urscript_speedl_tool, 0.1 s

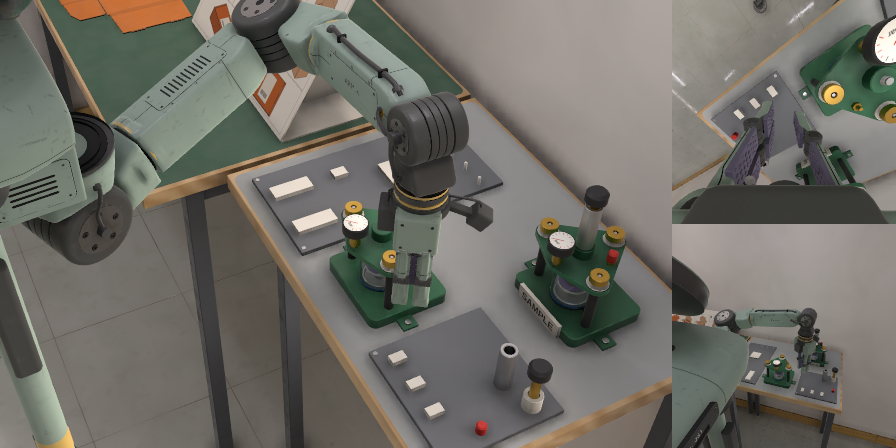R 103 877 808, -1 100 1, 13 0 99, 25. Base. Camera 1005, 1 69 72, 100 -1 0

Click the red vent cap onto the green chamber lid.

speedl(in_tool([-0.133, -0.140, 0.097, 0.03, -0.01, 0.11]), a=5)
rq_move(203)
set_base([0.000, 0.000, 0.00])
